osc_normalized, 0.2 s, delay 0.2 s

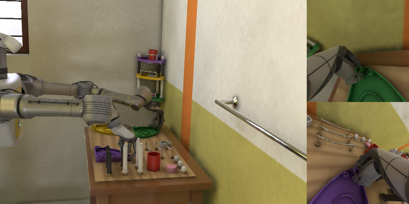R 607 -105 31, 0 0 -100, 80 -60 0, 20, tips 16 32 134, 27 69 135, 6 67 134, -11 44 66. L 839 346 31, 0 0 -100, -80 -60 0, 20, tips 16 -33 133, 26 -70 135, 6 -68 134, -10 -44 65. Base. Camera 364 -1765 663, 20 95 -22, 98 -20 3

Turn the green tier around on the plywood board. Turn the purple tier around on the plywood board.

[-0.002, 0.003, 0.071, -0.002, 0.001, 0.035, 0.90, 0.000, 0.000, 0.000, 0.000, 0.000, 0.000, 0.000, 0.000, 0.000, 0.000, 0.001, -0.006, -0.001, -0.004, 0.064, 0.000, 0.001, -0.015, 0.90, 0.000, 0.000, 0.000, 0.000, 0.000, 0.000, 0.000, 0.000, 0.000, 0.000, -0.003, -0.006, 0.000, 0.000, 0.000]
